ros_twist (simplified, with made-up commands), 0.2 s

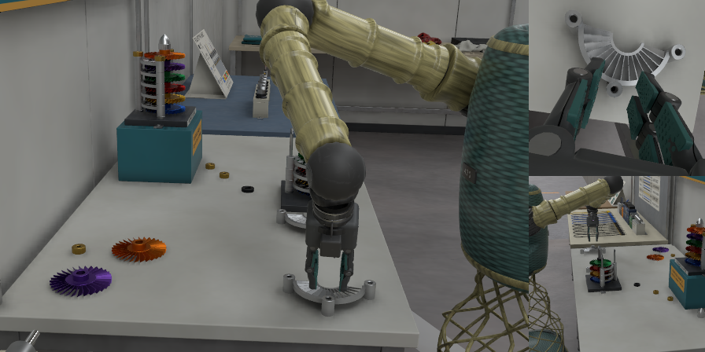R 520 189 80, -10 -40 -91, -97 25 0, 38. Base. Camera 778 1205 579, -13 -94 -30, -99 13 3

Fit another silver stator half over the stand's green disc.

twist: {linear: {x: -0.006, y: 0.022, z: -0.078}, angular: {x: -0.01, y: 0.01, z: 0.04}}
gripper: {position: 0.038}
cmd_vel: {linear: {x: 0.000, y: 0.000}, angular: {z: 0.00}}
